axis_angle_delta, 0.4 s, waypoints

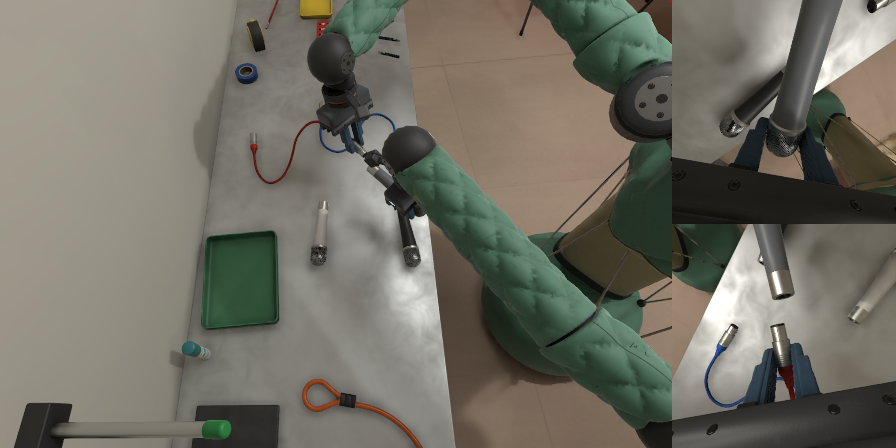R 450 -664 121, 0 29 -96, 100 -4 -2, 18. L 468 -467 107, -19 11 -98, -98 4 19, 35. Camera 853 -292 855, -29 -32 -90, -70 71 -3

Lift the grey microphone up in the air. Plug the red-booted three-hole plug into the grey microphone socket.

right position: 0.1 0.0 -0.3; rotation: -0.03 -1.00 0.08 6.0; gripper: 0.0
left position: -0.1 0.0 0.1; rotation: -0.10 0.99 -0.03 5.3; gripper: 0.0
